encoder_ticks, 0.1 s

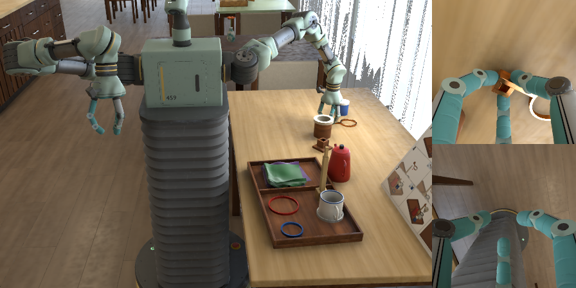R joints 116 45 -85 122 -117 119 -7, 423 -190 340, 25 0 -97, -70 -70 -18, 38, tips 0 -27 147, 23 13 146, -23 13 147. L joints 64 138 -146 80 -39 38 33, -267 639 20, -2 0 -100, -84 54 1, 22, tips 0 18 146, 14 -8 146, -19 -12 146. Torso joints 360. Base. Camera 1552 88 883, -88 1 -47, 3 100 -2
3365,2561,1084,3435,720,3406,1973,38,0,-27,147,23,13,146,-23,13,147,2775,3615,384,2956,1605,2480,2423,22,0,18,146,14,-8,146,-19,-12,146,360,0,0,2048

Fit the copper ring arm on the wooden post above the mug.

3365,2561,1083,3435,720,3406,1973,38,0,-27,147,23,13,147,-24,14,147,2775,3615,384,2956,1605,2481,2422,6,0,8,142,5,-3,141,-7,-1,139,360,0,0,2048
